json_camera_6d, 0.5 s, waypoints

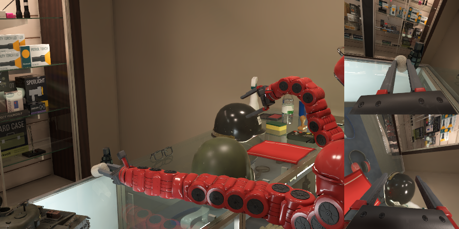R 328 -35 1855, -61 37 70, -20 -93 31, 80. L -254 205 1579, -66 -6 75, 68 -46 57, 27. Camera 1577, -2 -97 -23
{"right": {"position": [0.328, -0.035, 1.855], "rotation": [-0.768, -0.043, -0.640, -0.204, -0.930, 0.307], "gripper": 0.080}, "left": {"position": [-0.254, 0.205, 1.579], "rotation": [-0.316, -0.885, -0.343, 0.682, -0.463, 0.567], "gripper": 0.027}}

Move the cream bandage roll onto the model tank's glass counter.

{"right": {"position": [0.328, -0.036, 1.855], "rotation": [-0.767, -0.043, -0.640, -0.204, -0.929, 0.307], "gripper": 0.080}, "left": {"position": [-0.263, 0.208, 1.568], "rotation": [-0.316, -0.885, -0.343, 0.682, -0.463, 0.566], "gripper": 0.025}}
